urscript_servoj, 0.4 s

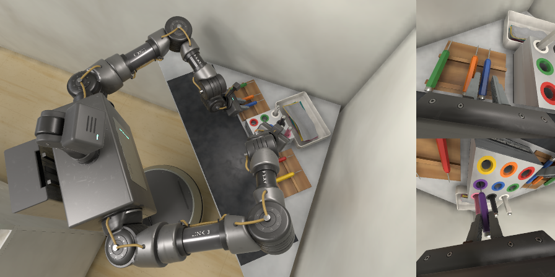R joints 108 20 -116 101 -40 -24 -39, 659 -60 981, 63 32 -71, -45 89 0, 16. L joints 87 23 -106 107 -65 -52 168, 615 147 858, 71 -1 -71, -1 -100 0, 25. Torso joints 693. Base. Camera 308 -351 1969, 8 35 -93, 93 -37 -6
servoj([1.8813, 0.3417, -2.0299, 1.7685, -0.6964, -0.4134, -0.6843]) # right
rq_move(218) # right
servoj([1.5160, 0.3989, -1.8580, 1.8640, -1.1431, -0.9115, 2.9375]) # left
rq_move(197) # left
set_torso([0.693])
set_base([0.000, 0.000, 0.0000])

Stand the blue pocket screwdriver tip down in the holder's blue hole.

servoj([1.8154, 0.3406, -2.0486, 1.7551, -0.6477, -0.4640, -0.7276]) # right
rq_move(231) # right
servoj([1.4717, 0.4095, -1.8497, 1.8427, -1.0963, -0.9404, 2.8752]) # left
